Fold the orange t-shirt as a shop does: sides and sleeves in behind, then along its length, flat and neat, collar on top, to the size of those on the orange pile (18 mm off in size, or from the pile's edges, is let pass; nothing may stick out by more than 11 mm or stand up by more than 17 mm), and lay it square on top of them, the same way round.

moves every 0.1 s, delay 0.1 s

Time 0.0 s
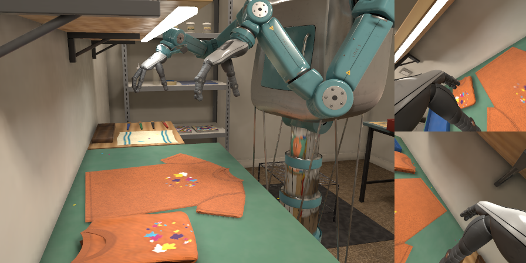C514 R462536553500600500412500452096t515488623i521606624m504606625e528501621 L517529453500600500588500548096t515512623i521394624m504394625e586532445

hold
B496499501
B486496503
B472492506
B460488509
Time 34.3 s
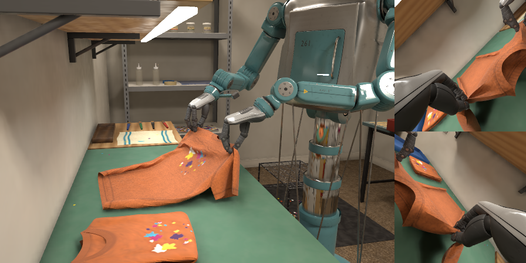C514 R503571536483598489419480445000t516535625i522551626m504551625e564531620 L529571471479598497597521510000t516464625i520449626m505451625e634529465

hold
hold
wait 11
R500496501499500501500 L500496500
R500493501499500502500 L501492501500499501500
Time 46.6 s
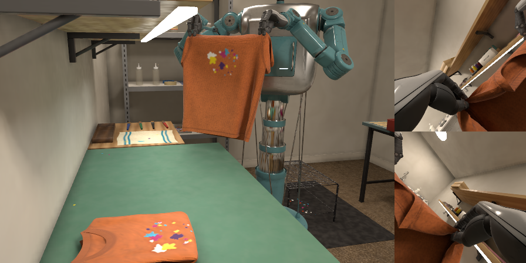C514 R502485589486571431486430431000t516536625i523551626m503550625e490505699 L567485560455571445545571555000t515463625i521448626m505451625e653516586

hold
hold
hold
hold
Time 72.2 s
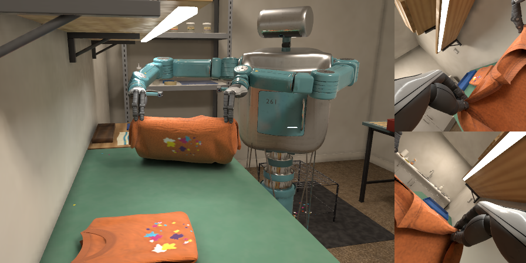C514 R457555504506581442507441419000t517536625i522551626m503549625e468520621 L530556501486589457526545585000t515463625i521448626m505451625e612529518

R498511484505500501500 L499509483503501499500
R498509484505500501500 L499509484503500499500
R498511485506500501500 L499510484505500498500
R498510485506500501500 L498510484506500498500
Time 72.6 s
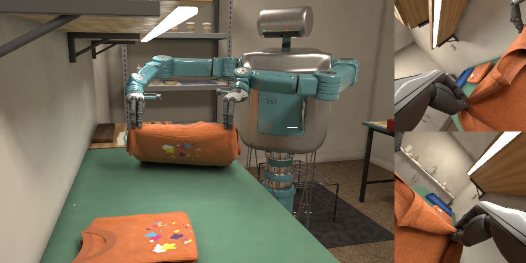C514 R457560497505585448508448415000t517536625i522551626m503549625e468519611 L529560494488592462528540587000t515463625i521448626m505451625e613530517

R499511485507501501500 L499511485505500499500
R499511485507501501500 L499511486505500499500
R499510486506500501500 L499511486505500498500e500496500
R499510487506500501500 L499510487505500498500e499491499
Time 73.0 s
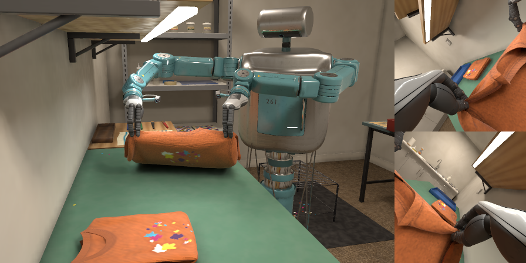C514 R456565491504590457508457410000t517536625i522551626m503549625e469517601 L528565488490595470529532590000t515463625i521448626m505451625e614531517

R499510488506500501500 L499509488505500499500e499495500
R499509488505500501500 L500509489505500499500e499500501
R499508490504500500500 L500509490504500499500
R499508491504500500500 L499509492503500499500
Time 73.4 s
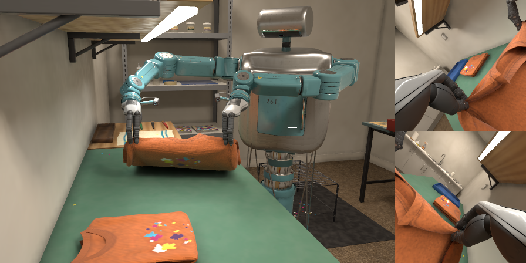C514 R456569486503593464509464407000t517536625i522551626m503549625e472516592 L528569483492597476529525592000t515463625i521448626m505451625e613529517

R500507492504500501500 L499507493503500499500
R500506494503500501500 L500506494503500499500
R499503497
R500501499501500500500 L500501499
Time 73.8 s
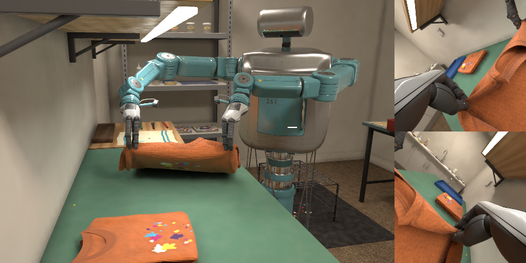C514 R456572484503595469509469406000t517536625i522551626m503549625e474517586 L528572480494598480529521593000t515463625i521448626m505451625e612530518

hold
hold
hold
R499500500
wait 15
B502500500
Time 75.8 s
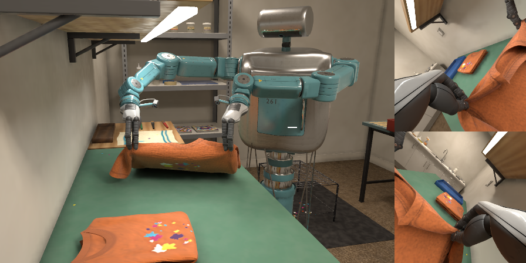C514 R456572484503595469509469405000t517536625i522551626m503549625e474517585 L528572480494598480529521593000t515463625i521448626m505451625e612530518

B512503500
B526506500
B535508500
B533507500
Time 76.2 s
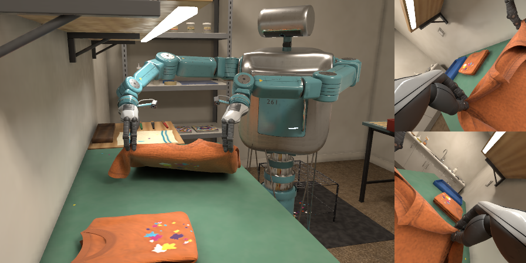C514 R455572476503595469509469405000t517536625i522551626m503549625e474517580 L527572473494598480529521593000t515463625i521448626m505451625e611530512

B521504499
hold
hold
hold
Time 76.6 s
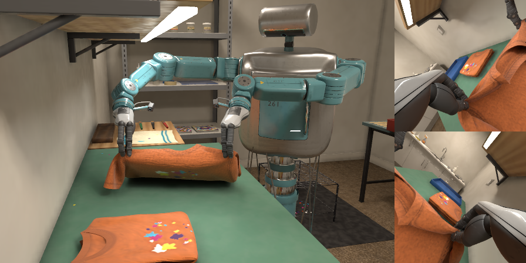C514 R454572468503595469509469405000t517536625i522551626m503549625e472517570 L526572465494598480530521593000t515463625i521448626m505451625e610530502

hold
hold
hold
hold
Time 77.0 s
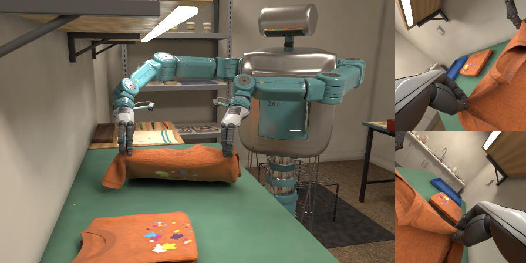C514 R454572469503595469509469405000t517536625i522551626m503549625e472517571 L526572465494598480530521593000t515463625i521448626m505451625e610530503

R500500500
hold
L500500500
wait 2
R500501500 L500501500
R500507500e499507499 L500506500e499519501
R499516499e497515500 L500515500e498541502
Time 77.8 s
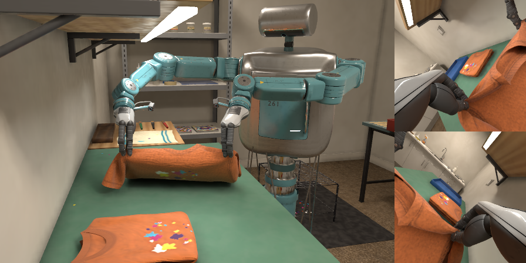C514 R454572469503595469509469405000t517536625i522551626m503549625e472517571 L526572465494598480530521593000t515463625i521448626m505451625e610531503

R499524499501500500500e495522500 L500524499e497553503
R499526499e494524501 L500527498e495554505
R500523500e494523502 L500524500500500500500e495550507
R500519500e494521503 L501520501e494546508
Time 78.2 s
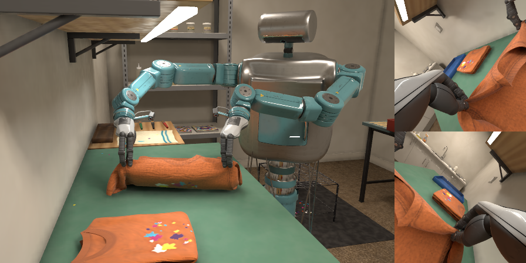C514 R454582469503595470509470405000t517536625i522551626m503549625e471525571 L526582465494598481530520593000t515463625i521448626m505451625e609550504

R500513500e494517504 L500514501e492541508
R500505501499500500500e495510505 L501506500e491531509
R500499501e497503504 Le494515508
L500498501499500500500
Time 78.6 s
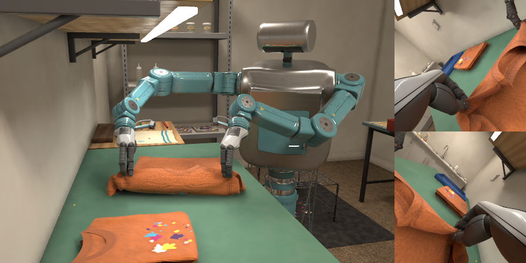C514 R454588469503595470509469405000t517536625i522551626m503549625e468532572 L526588465494598481530520593000t515463625i521448626m505451625e606568508

hold
L500502500
hold
hold
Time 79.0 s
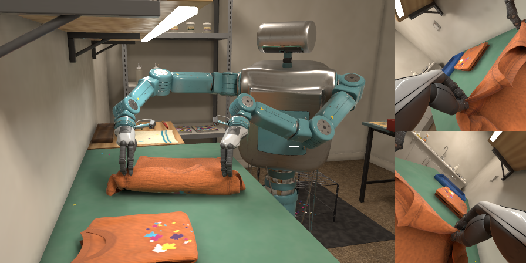C514 R454587469503595469509469405000t517536625i522551626m503549625e468532573 L526587465494598480530521593000t515463625i521448626m505451625e605569509

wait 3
R500500501
R500500503 L501500502 B502501500
R500500505 L501500505 B504501500
R500500506 L501501507 B507502500
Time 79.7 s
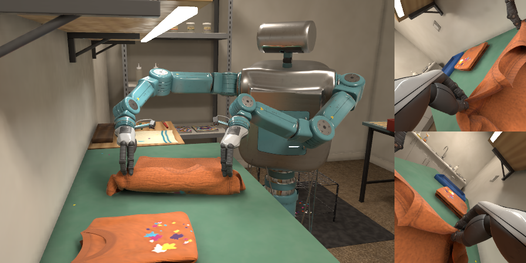C514 R454587469503595469509469405000t517536625i522551626m503549625e468532573 L526587466493598480530521593000t515463625i521448626m505451625e605569509

R500500508 L500500509 B509502499
R500500510 L501500511 B511503499
R501500513 L501500513 B512504500
R501500514 L501500513 B513504500
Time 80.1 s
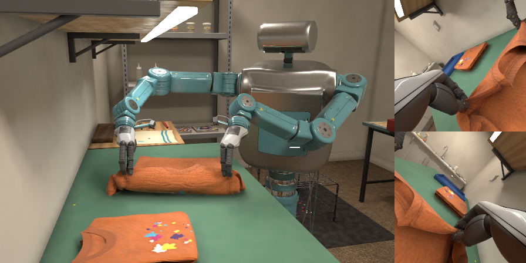C514 R454587469503595469509469405000t517536625i522551626m503549625e467531573 L526587466493598480530521593000t515463625i521448626m505451625e605570506

R501500514 L501500514 B514504499
R500501515 L501501515 B514504499
R500500515 L501500515 B514504499
R501499514 L502500515 B514504499
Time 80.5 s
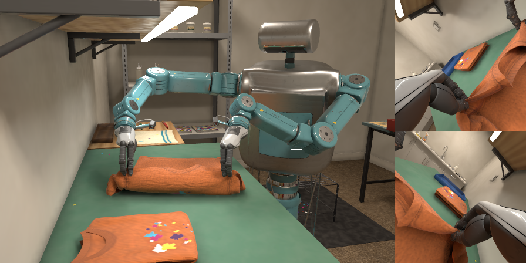C514 R454587469503595469508469405000t517536625i522551626m503549625e465531573 L526587466493598480530521593000t515463625i521448626m505451625e605573501

R501500514 L501500514 B514504499
R501501513 L501500513 B513504500
R500500511 L501500512 B511503500
R500500510 L501500510500499500500 B509502500
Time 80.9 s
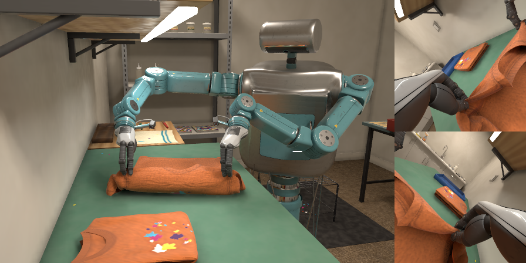C514 R454587469503595469508469405000t517536625i522551626m503549625e464531574 L526587465493598480530521593000t515463625i521448626m505451625e604574497

R500500508 L500500508 B507502499
R500500506 L500500506 B506502499
R501500504 L501500504
hold
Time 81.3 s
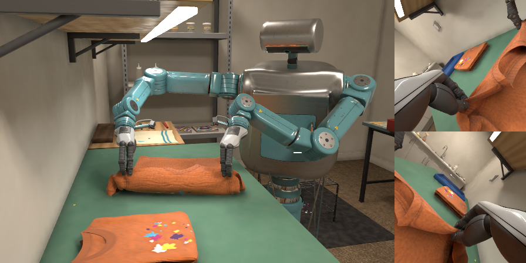C514 R453587469503595469508469405000t517536625i522551626m503549625e464531574 L526587465493598480530521593000t515463625i521448626m505451625e603575495

hold
hold
hold
R500500500 L500500500
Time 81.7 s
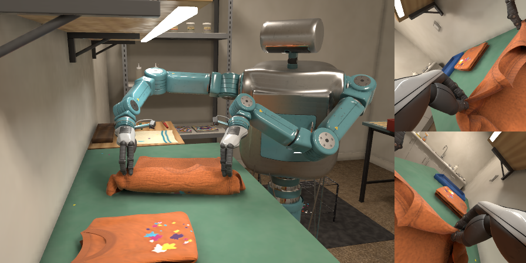C514 R454587469503595469508469405000t517536625i522551626m503549625e464531574 L526587466493598480530521593000t515463625i521448626m505451625e603576495

hold
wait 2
R500501497502500500500 L500501497501500500500
R500502494503500501500 L500503495502501499500e502496494
R500503492504499501500 L500504492503501499500e503493491
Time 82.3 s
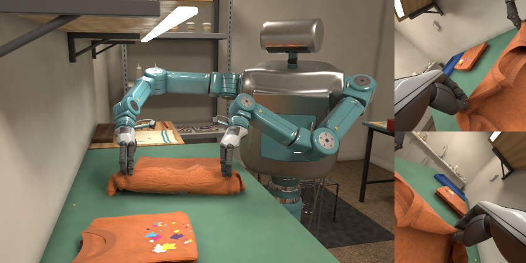C514 R454588469503595470508470405000t517536625i522551626m503549625e464531573 L526587466493598481530520593000t515463625i521448626m505451625e603575495

R499504491505499501500 L501504491504501499500e503493491
R499505490506499501500 L501505491504501498500e503494492
R499506490507499501500 L500505490504502498500e502493492
R499506489507499501500 L500506490505502498500e502493493
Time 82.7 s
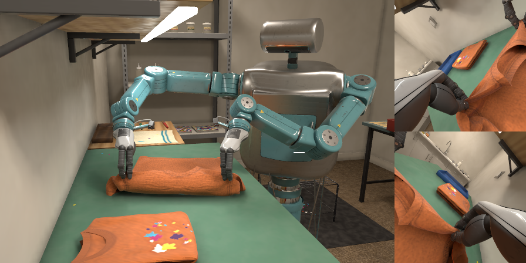C514 R453589466502597477510477403000t517536625i522551626m503549625e464529567 L526589462495599486531515594000t515463625i521448626m505451625e604573491

R499505489507499501500 L500506490506502498500e502492493
R500506489508499501500 L500506490506502498500e502492493
R500507489509499501500 L500506489505501498500e501492493
R499507489509499501500 L500507489506501498500e500491494
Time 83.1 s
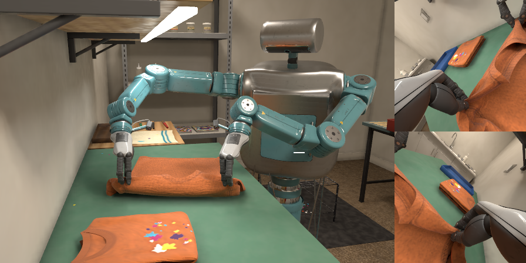C514 R453592461501599488512488401000t517536625i522551626m503549625e466528557 L525592458498600494535507594000t515463625i521449626m505451625e605569488

R499506489508499502500 L500507489507502497500e499489494
R499506490508499502500 L499507489507502497500e499488496
R500507490509499502500 L499507490507502497500e497487497
R500507491509499501500 L500506491507502497500e497487497
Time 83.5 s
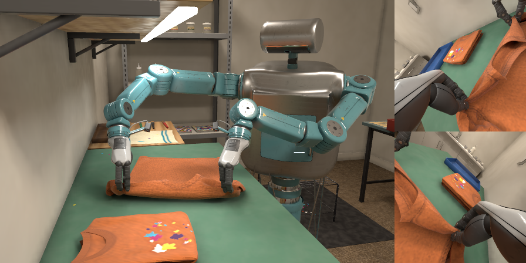C514 R453595457500600501513501401000t517536625i522551626m503548624e470528545 L525595454502600503537496593000t515463625i521449626m505451625e604565486

R499506491508499501500 L500506492507502497500e496488498
R499506492507499502500 L499506493507502498500e495488499
R499506493507499502500 L499506493506502498500e495487500
R499505494507499502500 L500506494505502498500e494487501
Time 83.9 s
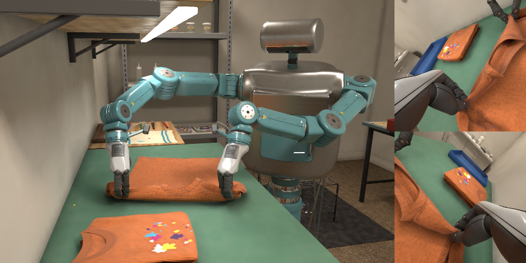C514 R453598454498599513515513402000t517536625i522551626m503548624e476530534 L525598451506599513539485591000t515463625i521449626m505451625e602559485

R500505494506499501500 L500505495505501498500e494488502
R500504495505499501500 L500504496504501498500e493488502
R500504497504500501500 L500504496503501498500e494490502
L500502497502501499500
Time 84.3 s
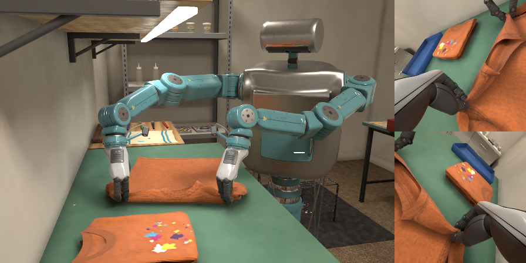C514 R453600452497597522516522404000t517536625i522551626m503548624e483535525 L525600449509597520540478589000t515463625i521449626m505452625e599554486

hold
hold
hold
hold
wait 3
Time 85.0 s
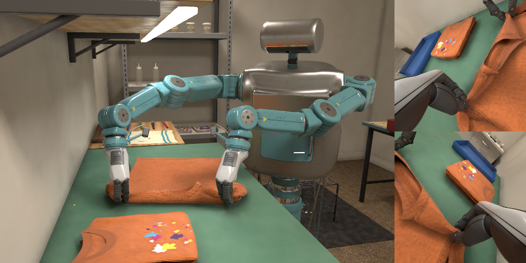C514 R453600452496597524515524404000t517536625i522551626m503548624e484536523 L525600448510597522540476588000t515463625i521449626m505452625e598552486

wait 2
R499500499499500500500t502532486i497480491m501494496 L501500500499500500500t503471486i499519491m500508495
R499500499498500500500t501519492i498492496m501502499 L501500499498500501500t502483493i500508496m499499498
R499500499497500499500t499500498i499509500m501512500 L501501499497500501500t500501498i501491500m499488500e507502494
R498500499496500499500t499491499i500515500m500517501 L501501498497500501500t500511500i501485500m499483501e507501494
R498500498496500499500t499488500i500517500m500518501 L500500498496500502500t500514500i500484499m500483500e507502494
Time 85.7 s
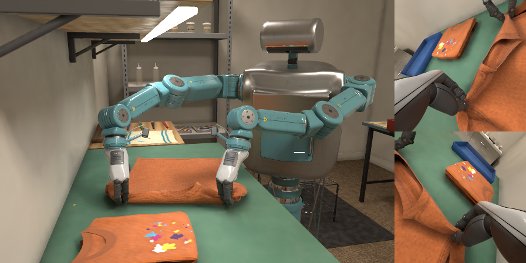C514 R453600451497598522516522404001t516537624i521553626m504552624e483536524 L525600448509598519541479589000t515462624i521447625m504448624e600553485

R499500497495500500500i500512499m500511501 L500500498496500502500m500490501
R500500497495500500500t499495500i500504499m500504500 L500500498496500502500t500505500i500496500m500496500
R500500497495500499500t500499500 L499500498496500502500e506501494
R501500496495500499500i500499500m500499500 L499501497495500502500t500499501
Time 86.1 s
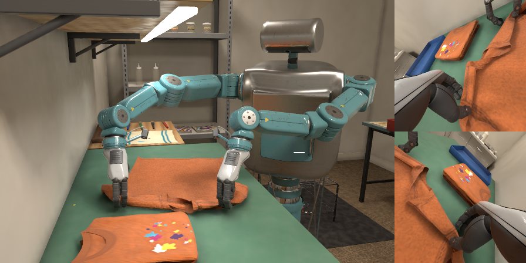C514 R452600450497599515515515402028t515526624i521569625m504568625e481535527 L525600447506599514541485590028t515475624i521432625m504432625e603554483

R501500497495500499500 L499500496495500502500t500499500i500501500e506499495
R501499497494500499500 L499500496495500502500t500499500e505498496
R501500496494499499500 L498499496495500503500e505498496
R502501496494499499500 L498500496495501503500e505499495
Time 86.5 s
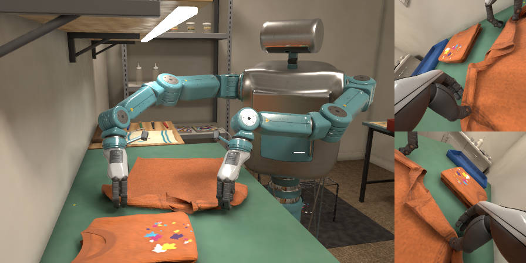C514 R453600448499600507516507402027t515526624i521568625m504567625e478535530 L524600445503600506541493591026t515474624i521432625m504432625e605554480

R503500495494499498500 L498500495495501502500e504498496
R503500495494499498500 L498500494495501502500e503498497
R503500495494498499500 L497500494494501503500e502499497
R504500494494498499500 L496500494494501503500e502497498
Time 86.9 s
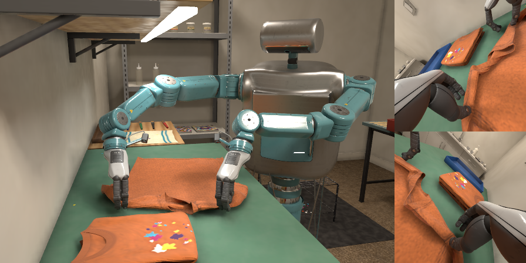C514 R454600446501600498517498402027t515526624i521568625m504567625e477536532 L523600443499600499543501590026t515474624i521432625m504432625e607553479

R504500493495499499500 L496500494495501502500e500496499
R503501494495499499500 L496500493496500502500e499496499
R504501493495498499500 L496501494496500502500e499497500
R504500493495498499500 L495500494495501502500
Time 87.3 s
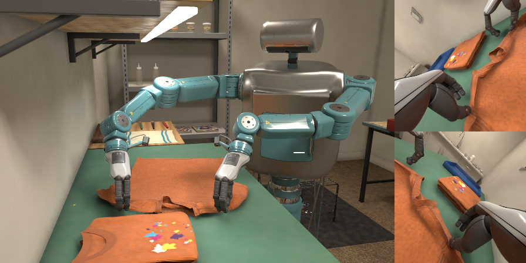C514 R455600443502600490520490402027t515526624i521568625m504567625e476538533 L521600440496600491543510590026t515474624i521432625m504432625e607552478

R504499493495499499500 L495499494495501502500
R503500494496499499500 L496500494496501502500
R503501495496499499500 L496501494497501502500
R504501495497499499500 L497501495497500502500
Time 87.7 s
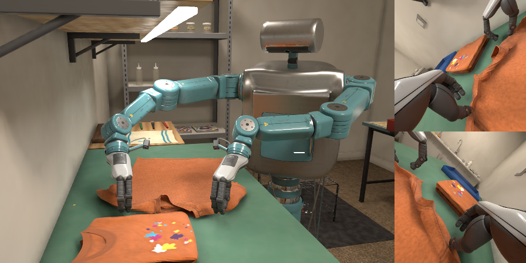C514 R457600440504599484522483404027t515526624i521568625m504567625e477540533 L519600437493599485544517588026t515474624i521432625m504432625e606552479

R503500496497499499500 L497500497
L498500498499500501500
R500500499 L499500499499500500500
hold
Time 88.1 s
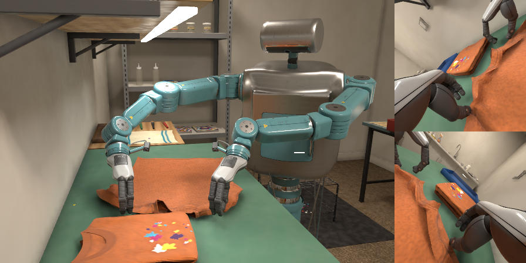C514 R458600438505598480523479405027t515526624i521568625m504567625e477542532 L518600435490598482544520588026t515474624i521432625m504432625e606552479

hold
hold
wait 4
R501494501499501500500t500496500i500504500m500505500 L501494499t500505500i500496500m500496500
R503487501t500491500i500510500m500510500 L501488499499500501500t500510500i500490500m500490500
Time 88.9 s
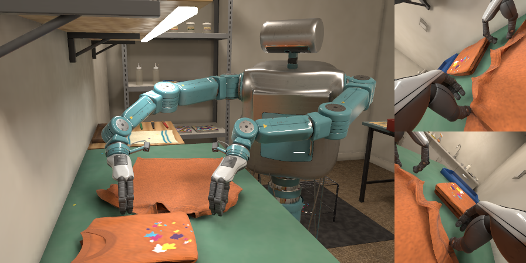C514 R458600438505598480522479405027t515526624i521568625m504567625e477542532 L518600435491598481544521587026t515474624i521432625m504432625e606552479

R504482502498501499500t500491500 L502484499
R505480502497502499500i500506500 L504482499
R504479502497502500500 L506481499499500500500
R505478502497502499500 L507479499498500501500
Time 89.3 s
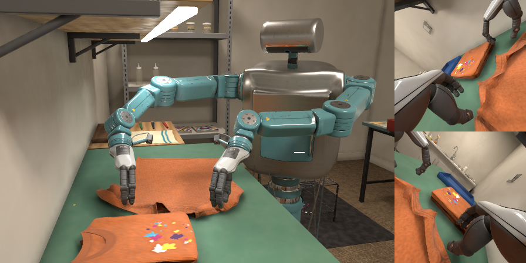C514 R460592438505597476520476405045t515517624i521577625m504577625e474537537 L519593434490598480544522587045t515483624i521423625m504423625e608550477

R505479502497502499500 L508479499498500501500
R504481502496502499500 L510480499e513489490
R504485501497502499500 L512482499499500500500e514489490
R504489501497502499500 L514484498e516488490
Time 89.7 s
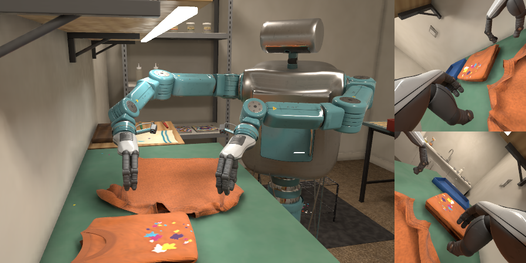C514 R462584439505596471517471406046t515517624i521577625m504577625e471532542 L523584434489597478543525587046t515484624i521423625m504422625e612546473

R504492501 L517485498499501500500e519489489
R503494501498501500500 L521486499e523491488
R503494500498501500500 L525486500
R504495500498501499500 L529487501
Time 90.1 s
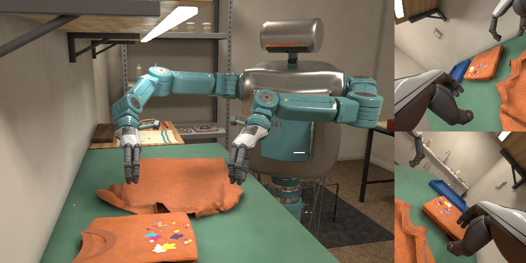C514 R463580439505595468515467407046t515517624i521577625m504577625e470529545 L531578433488596476544526586046t515484624i521423625m504422625e620542468

R503494500 L534487501
R503495500498500500500 L538487502501501500500
R502496500498500500500 L541488503e541494490
R502496500 L544490503e543494492
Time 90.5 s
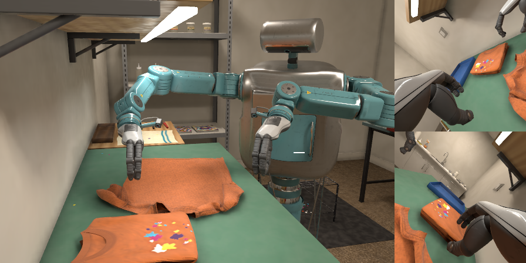C514 R465578439505594465514465407046t515517624i521577625m504577625e470528546 L546572434488597477545526586046t515484624i521423625m504422625e634540463

R502496500498501500500 L546491504e545495495
R502497500 L547492504500501500500e546497499
R502498501 L548493505e547498502
R502499500499500499500 L549495505e548498505
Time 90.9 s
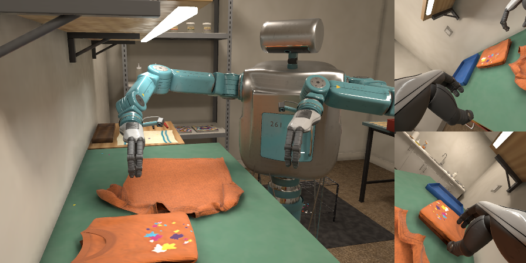C514 R465577439505593463513463408046t515517624i521577625m504577625e469527548 L566568435487596477546527585046t515484624i521423625m504422625e654538460

R502500499498501499500 L548496505
R501499500 L546496505
R501499500499500500500 L544498504
R500499499499500500500 L540499504501501499500
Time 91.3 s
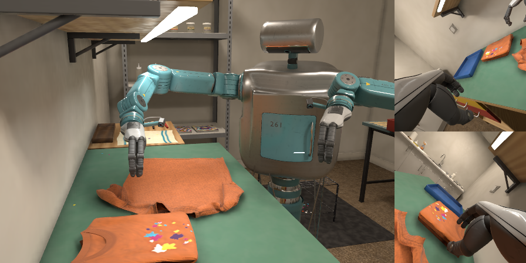C514 R466576439505592461512461409046t515517624i521577625m504577625e469527548 L586566437487596477546527585046t515484624i521423625m504422625e674538464

R500500499 L536499504
R500500500499500500500 L530500503
L518500502
hold
